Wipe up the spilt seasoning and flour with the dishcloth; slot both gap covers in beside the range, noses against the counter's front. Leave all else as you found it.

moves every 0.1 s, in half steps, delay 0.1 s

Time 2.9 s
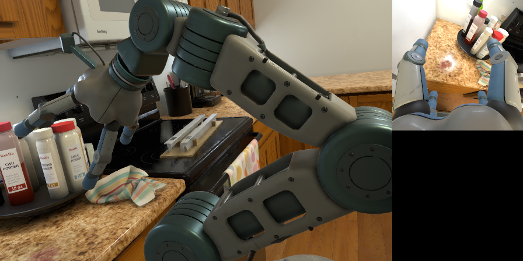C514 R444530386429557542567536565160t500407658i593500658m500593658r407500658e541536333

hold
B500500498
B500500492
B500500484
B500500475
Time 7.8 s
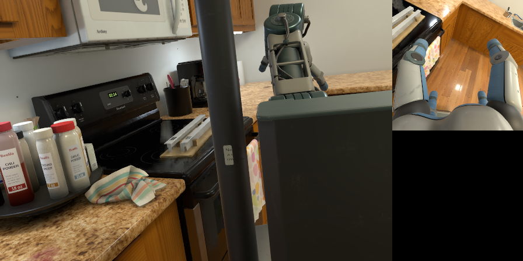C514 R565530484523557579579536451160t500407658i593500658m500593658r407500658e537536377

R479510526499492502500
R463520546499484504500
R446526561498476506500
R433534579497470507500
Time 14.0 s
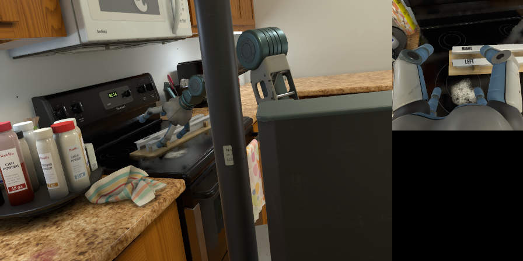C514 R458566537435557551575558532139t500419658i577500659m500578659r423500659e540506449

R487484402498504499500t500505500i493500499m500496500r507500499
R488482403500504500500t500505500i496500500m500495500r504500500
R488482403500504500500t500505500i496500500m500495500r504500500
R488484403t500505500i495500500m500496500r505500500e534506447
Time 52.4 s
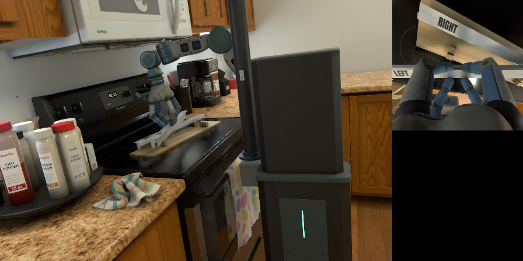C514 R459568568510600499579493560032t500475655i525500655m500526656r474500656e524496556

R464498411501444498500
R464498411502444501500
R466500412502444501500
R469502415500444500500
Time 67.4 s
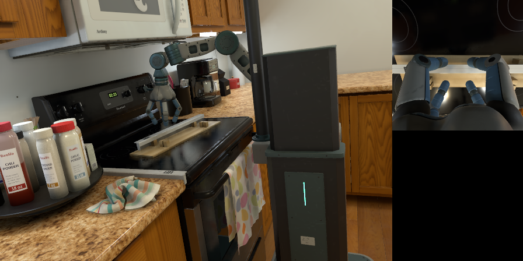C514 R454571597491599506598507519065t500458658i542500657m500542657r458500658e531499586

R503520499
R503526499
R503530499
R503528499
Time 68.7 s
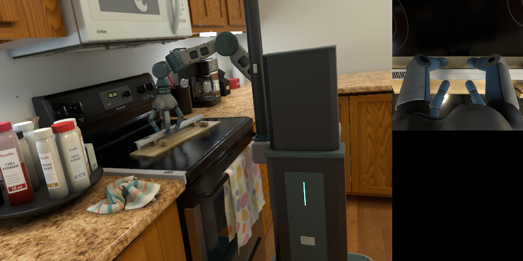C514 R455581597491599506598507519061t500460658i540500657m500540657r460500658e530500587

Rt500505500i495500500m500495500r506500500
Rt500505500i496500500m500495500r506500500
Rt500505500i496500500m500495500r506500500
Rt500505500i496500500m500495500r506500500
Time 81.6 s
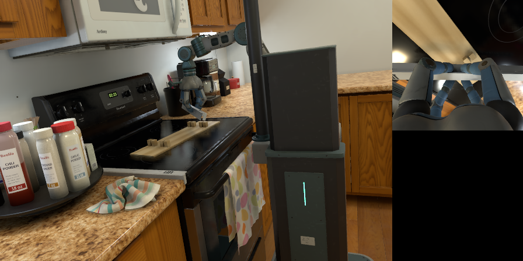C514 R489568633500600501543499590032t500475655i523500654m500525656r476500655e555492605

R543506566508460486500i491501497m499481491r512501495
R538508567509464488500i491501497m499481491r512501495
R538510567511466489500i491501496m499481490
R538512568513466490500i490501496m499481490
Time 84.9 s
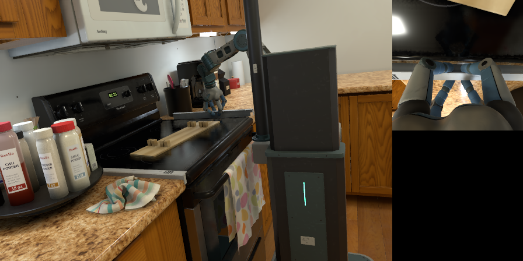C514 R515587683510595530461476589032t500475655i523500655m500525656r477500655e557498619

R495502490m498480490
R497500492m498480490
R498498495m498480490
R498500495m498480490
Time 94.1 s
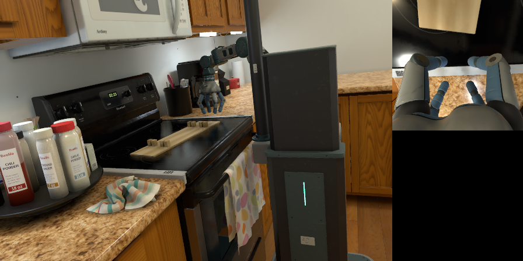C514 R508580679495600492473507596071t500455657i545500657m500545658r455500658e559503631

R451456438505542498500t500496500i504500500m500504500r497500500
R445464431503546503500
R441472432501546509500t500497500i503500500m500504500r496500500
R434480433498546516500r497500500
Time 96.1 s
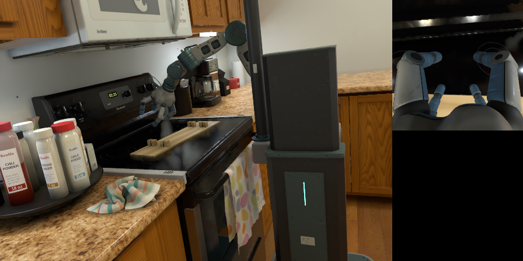C514 R439567615445575537583547530099t500441657i559500657m500559658r440500657e540491581

hold
R500500500500500500500
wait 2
R502506501
R501514503
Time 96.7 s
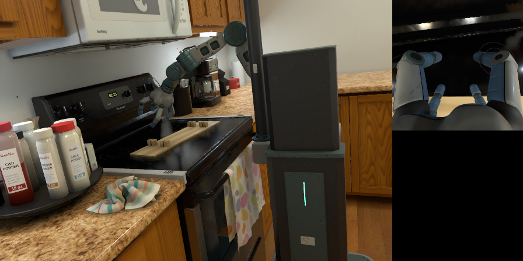C514 R439568615444574537583548529099t500441657i559500657m500559658r440500657e540492581

R499526502
R500536500
R501544498
R506546496
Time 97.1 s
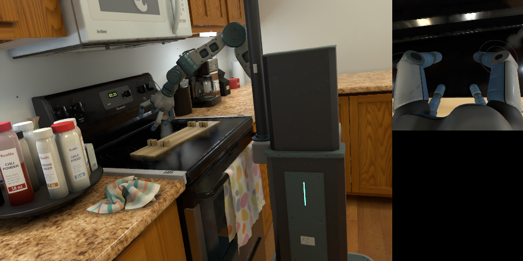C514 R439574615444574537583548529099t500441657i559500657m500559658r440500657e537493581

R512542492501500498500
R518530486501498498500
R526518478500494500500
R534508474500492500500
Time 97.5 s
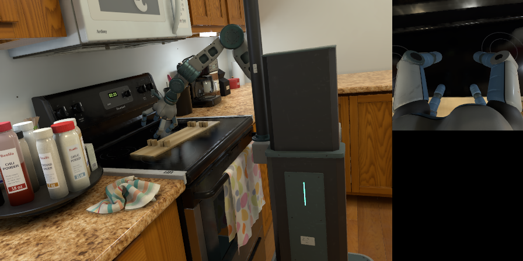C514 R441581613445574537583547530099t500441657i559500657m500559658r440500657e536494581

R538502470498488499500
R537502467498484499500
R537500467500482500500
R537500467500484500500
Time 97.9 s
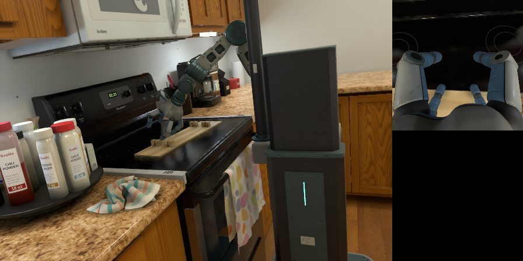C514 R449582606441574531580548538099t500441657i559500657m500559658r442500657e545490581

R535500464498482499500
R534500468499482497500r498500500e538492513
R532500474501486498500
R528500477500488500500
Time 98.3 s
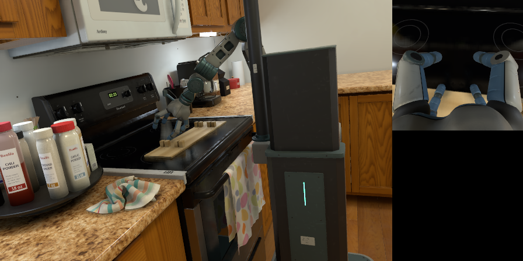C514 R456582599438574524574547547099t500441657i559500657m500559658r442500657e552488582

R521500480498490499500r497500500
R513498488498494499500
hold
R501500496r497500500
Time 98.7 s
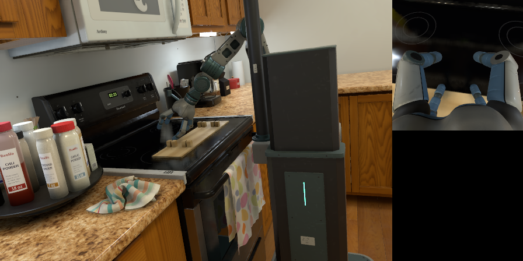C514 R459582596436574521572547551099t500441657i559500657m500559658r441500658e555487583

R501500498
hold
hold
hold
Re502502511
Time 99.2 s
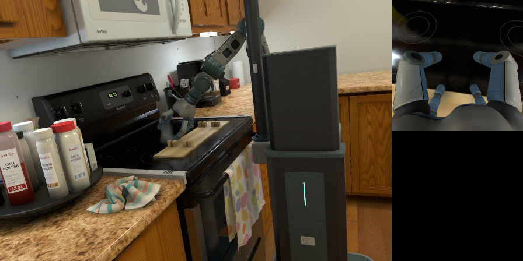C514 R460582595436574520572547551099t500441657i559500657m500559658r439500658e556487583

hold
R499496502r501500500
R497490501
R496480500500498500500
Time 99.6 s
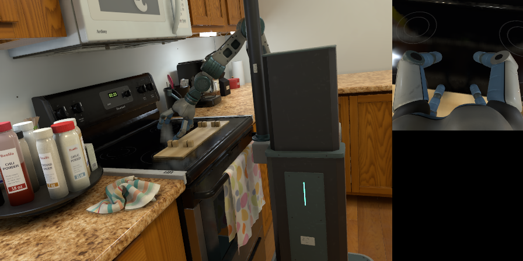C514 R459582596436575520572547551099t500441657i559500657m500559658r439500658e556488584

R492468503
R495454502
R498442499
R509434495
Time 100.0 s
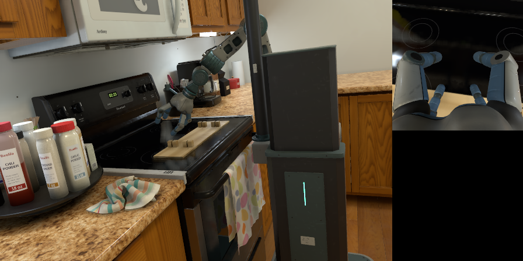C514 R458572596436574520571548552099t500441657i559500657m500559658r440500658e561487585

R516430491
R520432482502498501500
R522438470
R526446456502496501500
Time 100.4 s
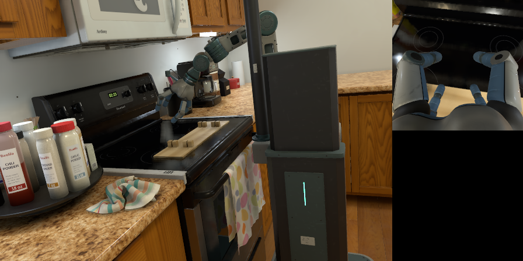C514 R462560593436574519571548552099t500441657i559500657m500559658r440500658e569486585

R524454443501496503500
R525462437500496504500
R524466432501494503500
R523468436501494503500
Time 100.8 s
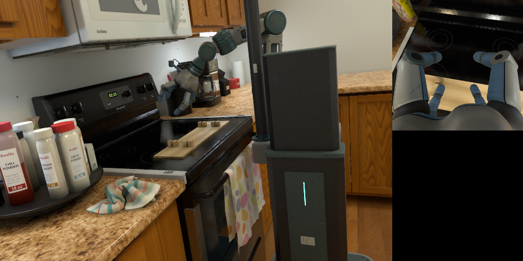C514 R468549579433572517567549555099t500441657i559500657m500559658r440500658e578486586

R521470442501496503500
R517478455501498503500
R512486470
R506492485
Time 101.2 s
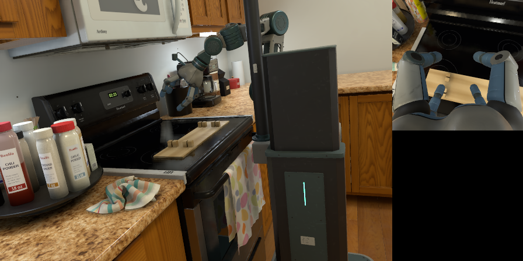C514 R471545570431571516565550557099t500441657i559500657m500559658r440500658e579487586

hold
hold
R500500500
hold
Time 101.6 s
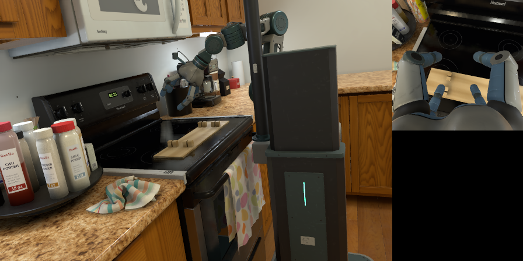C514 R472544569432571516565550557099t500441657i559500657m500559658r440500658e579488586

hold
hold
hold
hold
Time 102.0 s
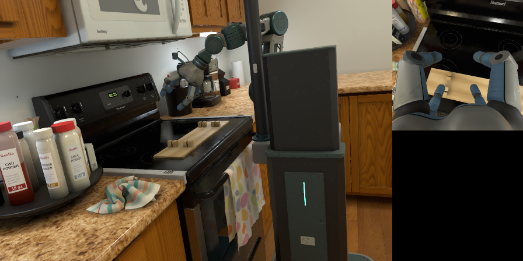C514 R472544569432571516565550557099t500441657i559500657m500559658r440500658e578488586

hold
hold
hold
hold
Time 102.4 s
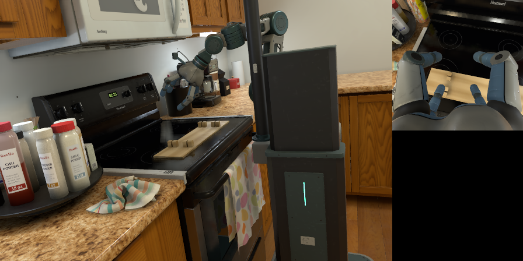C514 R472544569432571516565550557099t500441657i559500657m500559658r440500658e578488586

done
